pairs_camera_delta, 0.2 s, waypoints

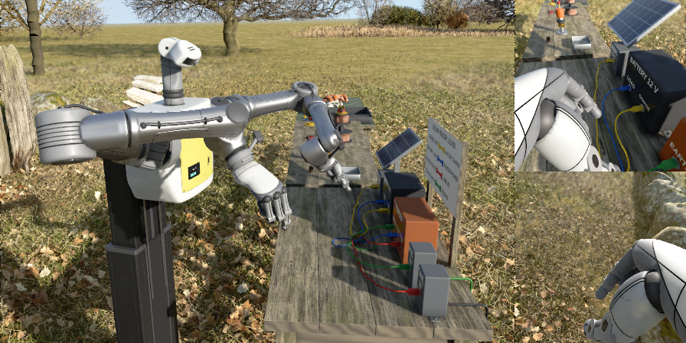R 45 112 1124, 22 88 43, 60 22 -77, 17, tips 15 28 134, 16 74 136, 7 47 80, -11 43 71. L 333 47 1834, 61 77 20, -5 29 -96, 42, tips 12 -10 134, 16 -91 135, 7 -47 80, -11 -44 71. Base. Camera 812, -2 -96 -29

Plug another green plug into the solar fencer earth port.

R: position x=+0 y=+1 z=+1 grip=-1 thumb thumb_x=+0 thumb_y=+0 thumb_z=+0 index index_x=+0 index_y=+0 index_z=+0 middle middle_x=+0 middle_y=+0 middle_z=-1 ring ring_x=+0 ring_y=+0 ring_z=+0 | L: position x=-3 y=-1 z=+0 rotation rx=+0.1 ry=-0.2 rz=+0.3 grip=-1 thumb thumb_x=+0 thumb_y=+0 thumb_z=+0 index index_x=+0 index_y=+0 index_z=+0 middle middle_x=+0 middle_y=+0 middle_z=+0 ring ring_x=+0 ring_y=+0 ring_z=-1
